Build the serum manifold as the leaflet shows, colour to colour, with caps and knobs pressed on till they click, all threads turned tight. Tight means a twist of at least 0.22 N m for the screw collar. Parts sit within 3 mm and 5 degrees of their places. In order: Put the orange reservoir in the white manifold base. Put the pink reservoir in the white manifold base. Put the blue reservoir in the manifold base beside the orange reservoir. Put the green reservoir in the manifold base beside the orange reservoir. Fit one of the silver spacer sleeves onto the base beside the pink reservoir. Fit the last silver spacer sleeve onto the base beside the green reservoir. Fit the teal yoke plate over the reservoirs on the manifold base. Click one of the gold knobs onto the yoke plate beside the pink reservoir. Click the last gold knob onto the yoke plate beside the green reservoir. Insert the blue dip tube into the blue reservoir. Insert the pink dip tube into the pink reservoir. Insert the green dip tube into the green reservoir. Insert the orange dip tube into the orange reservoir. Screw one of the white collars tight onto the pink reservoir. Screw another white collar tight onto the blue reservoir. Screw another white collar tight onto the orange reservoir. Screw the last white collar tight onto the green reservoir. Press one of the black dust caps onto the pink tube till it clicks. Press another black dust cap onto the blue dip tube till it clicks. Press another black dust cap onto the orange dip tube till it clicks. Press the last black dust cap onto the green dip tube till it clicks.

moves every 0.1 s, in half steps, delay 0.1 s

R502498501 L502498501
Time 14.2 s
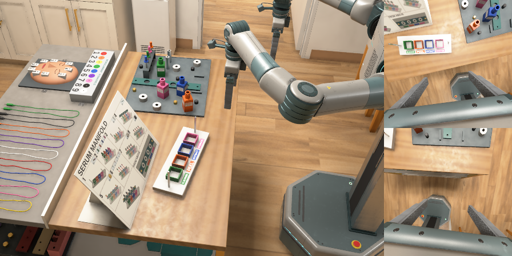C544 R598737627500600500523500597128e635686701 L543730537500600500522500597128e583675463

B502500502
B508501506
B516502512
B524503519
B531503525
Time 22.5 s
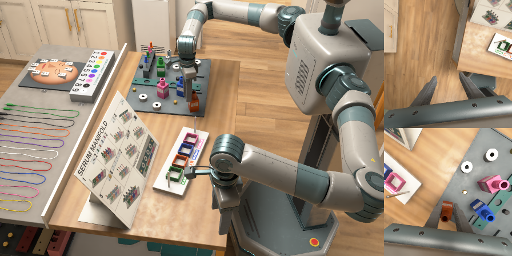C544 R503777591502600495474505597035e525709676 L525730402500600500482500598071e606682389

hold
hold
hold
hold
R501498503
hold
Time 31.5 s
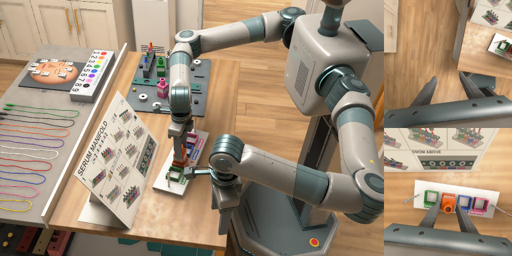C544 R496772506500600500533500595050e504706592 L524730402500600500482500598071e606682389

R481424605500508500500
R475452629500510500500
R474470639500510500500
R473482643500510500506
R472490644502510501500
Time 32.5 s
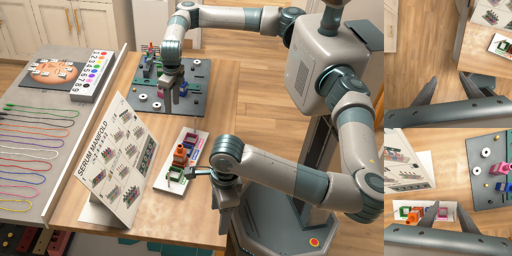C544 R487756554500600500544500590056e505698637 L525730402500600500482500598071e607682389

R472510644500510500500
R472512644502510501500
R472514644502512501500
R473516643502512501500
R473516643500512500500
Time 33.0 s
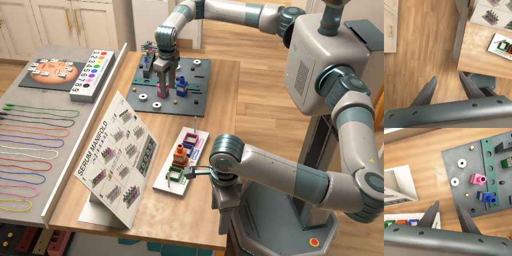C544 R481759582500600500551501586056e514699661 L525730402500600500482500598071e607682389

R473518641500510500500
R473518636500510500500
R476516618502508501500
R483512591502506501500
R492506558502504501500
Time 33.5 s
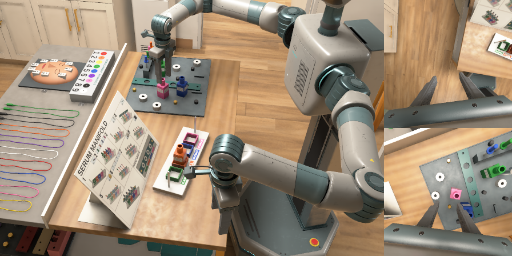C544 R476762606500600499556501583056e526701678 L525730402500600500482500598071e606682389

R496502530
hold
hold
hold
hold
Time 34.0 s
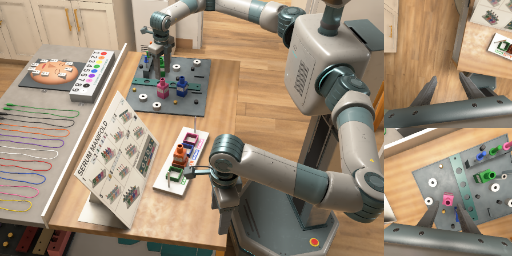C544 R474763616500600500558500581056e529701682 L525730402500600500482500598071e606682389

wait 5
R503498499
hold
hold
hold
R501516503
R499536502e497510495
R499564502498502499500
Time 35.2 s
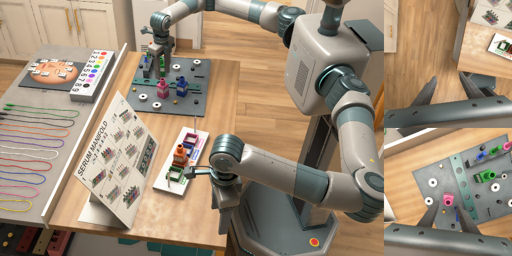C544 R474764616499600500558500581056e528701682 L525730402500600500482500598071e606682389

R499582502
R501582503
R501568503
R502550501
R502536501
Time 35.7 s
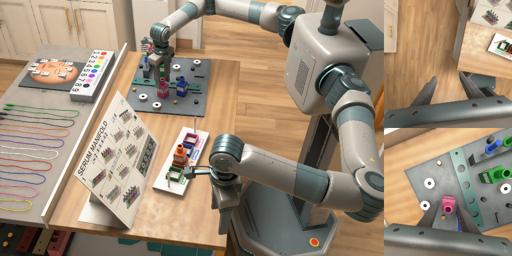C544 R474778616500600500559500581056e529706681 L524730402500600500482500598071e607682389

R502522501
R502510501500500500479
hold
R502498501
hold
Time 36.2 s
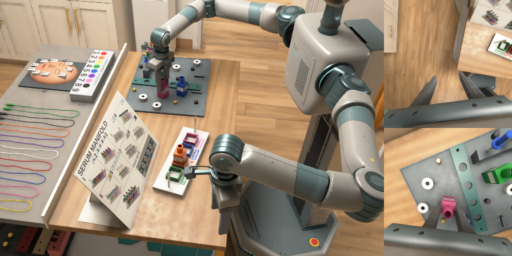C544 R474783616500600500559500581040e529708681 L525730402500600500482500598071e607682389

hold
R502498501500500500494
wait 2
R507482492500498500500
R511464478
R523444449500494500500
R535432423500490500500
R545428401500488500500
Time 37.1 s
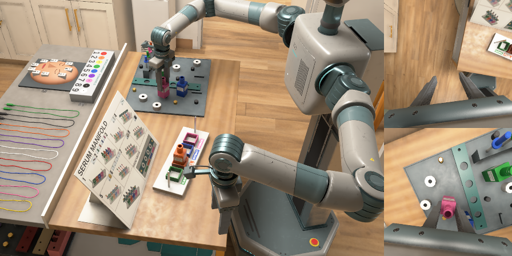C544 R475779613500600500558500582040e528707680 L524730402500600500482500598071e607682389

R550428390500488500500
R552434384500488500500e448476428
R553438383500488500500e447474424
R553442381500486500500
R553446381498486499500
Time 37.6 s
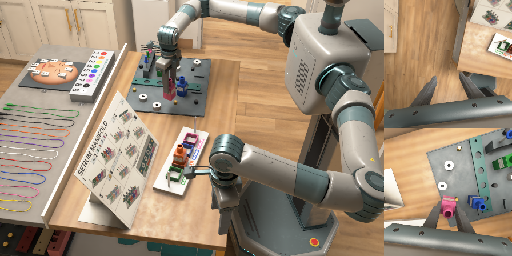C544 R484765591500600500551500586040e519703669 L524730402500600500482500598071e607682389

R554450379498486499500
R556454379498486499500
R557458377500486500500
R557462376500486500500
R557470376500486500500
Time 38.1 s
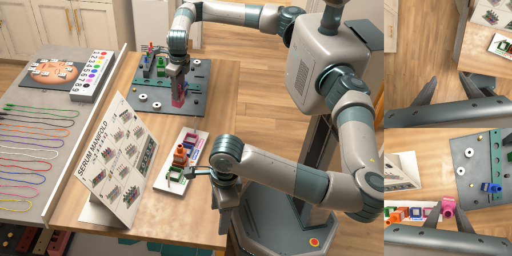C544 R494756567500600500542500591040e509699650 L525730402500600500482500598071e607682389

R555480375498486499500
R553506383498486499500
R548536396498488499500
R536572428
R521594461e500550462
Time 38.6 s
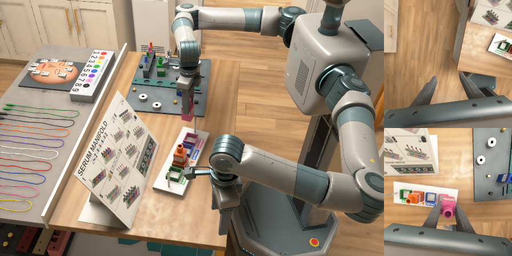C544 R504754542500600500534500594040e503698627 L525730402500600500482500598071e607682389

R509588486e504550489
R504568499
R501538503
hold
hold
